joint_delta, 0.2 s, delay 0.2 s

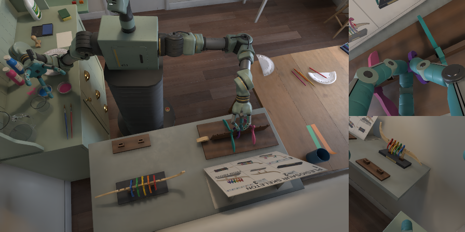R joints -19 40 79 136 -81 91 -127, 266 -361 260, 74 67 -7, 65 -74 -18, 142, tips 0 -82 147, 71 41 147, -71 41 147. L joints 112 100 -106 116 -130 72 -80, 433 555 107, 62 11 -78, 17 -99 0, 2, tips 0 13 147, 6 -4 146, -5 -4 146. Torso joints 373. Base. Camera 796 158 1017, -43 6 -90, 3 100 5

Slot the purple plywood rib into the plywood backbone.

L515481596488516621432502t500484491i483511487m517511487 B500500500
